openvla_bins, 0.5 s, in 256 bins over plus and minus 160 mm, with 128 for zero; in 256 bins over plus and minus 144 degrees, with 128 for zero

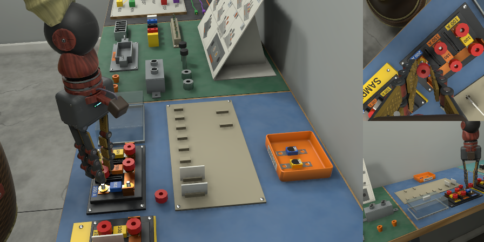R -156 87 761, 4 82 57, 58 -49 65, 23. Camera 583, -4 -82 -57

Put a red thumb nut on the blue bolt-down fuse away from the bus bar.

125 136 133 128 125 126 37
